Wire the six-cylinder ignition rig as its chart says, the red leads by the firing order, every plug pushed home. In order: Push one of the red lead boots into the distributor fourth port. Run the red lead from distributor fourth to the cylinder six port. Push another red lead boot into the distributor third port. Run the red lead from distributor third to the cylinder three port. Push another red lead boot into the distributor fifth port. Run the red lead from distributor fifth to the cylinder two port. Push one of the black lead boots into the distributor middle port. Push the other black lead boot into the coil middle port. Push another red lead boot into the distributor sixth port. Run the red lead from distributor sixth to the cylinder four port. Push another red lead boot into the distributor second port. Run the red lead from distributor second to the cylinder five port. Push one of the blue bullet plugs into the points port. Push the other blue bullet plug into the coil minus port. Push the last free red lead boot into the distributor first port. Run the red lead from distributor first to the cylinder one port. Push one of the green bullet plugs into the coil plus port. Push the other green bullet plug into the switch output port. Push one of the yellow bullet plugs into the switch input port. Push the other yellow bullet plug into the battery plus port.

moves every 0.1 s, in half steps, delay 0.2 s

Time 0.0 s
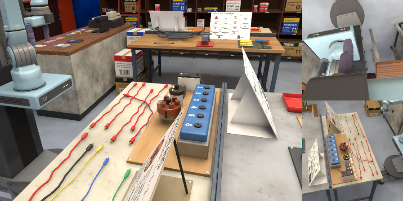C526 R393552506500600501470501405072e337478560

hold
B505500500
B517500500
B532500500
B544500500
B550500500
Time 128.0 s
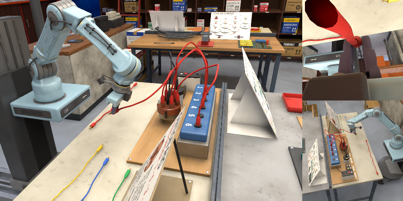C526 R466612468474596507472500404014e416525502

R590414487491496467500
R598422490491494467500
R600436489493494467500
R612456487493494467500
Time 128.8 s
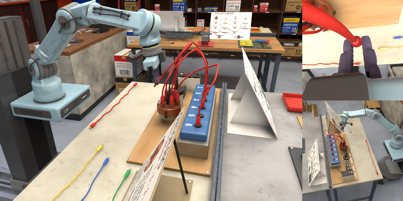C526 R511584463524597496480500402014e427536503

R572548491494494466500
R564556490494494466500
R561558491494496466500
R554558493495496468500
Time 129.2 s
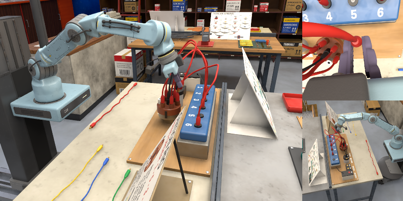C526 R529591460547588493484500401014e431544499

R549556495495496473500
R538552495497498480500
R527546497500498489500
R514534497500500496500
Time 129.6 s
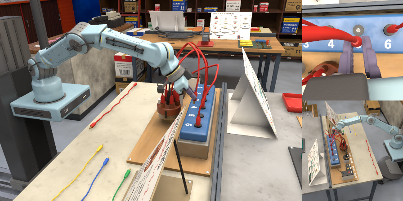C526 R539602459564576491487500401014e432550496

R509522499
hold
R500504500
hold
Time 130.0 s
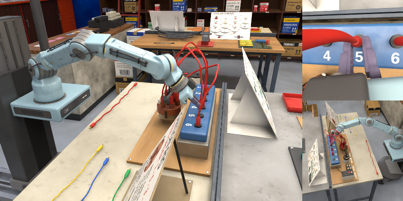C526 R543609458568573491487500401014e434556494

hold
R501506498
R501510496
R503512499
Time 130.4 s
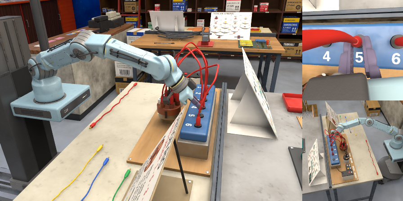C526 R543609458568573491487500401014e435557494

R500510500
R500514500
R500520500
R500524500
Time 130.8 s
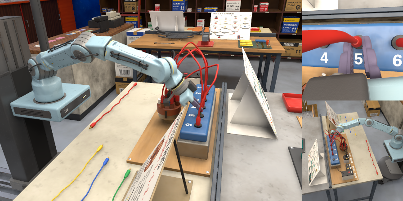C526 R544612458568573491487500401014e435558494

R500530500
R500534500
R500540500
R500530500
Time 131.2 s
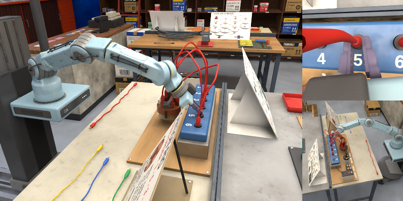C526 R543614458569572490487499401014e435559493

R500522500
R500510500
R500498500
R500496500501500503500
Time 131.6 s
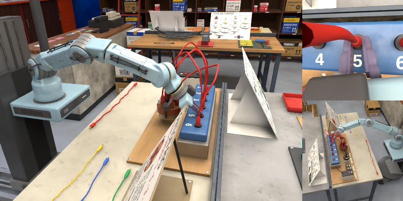C526 R544615458569572491487499401014e435559493

R500494500
hold
hold
R500494500498500499510
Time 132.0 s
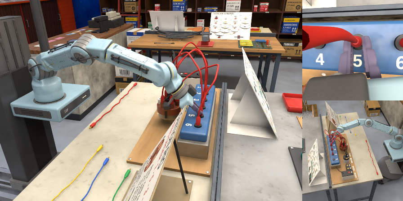C526 R544615458568573491487500401014e435559493

R500494500498500499508
hold
hold
hold
hold
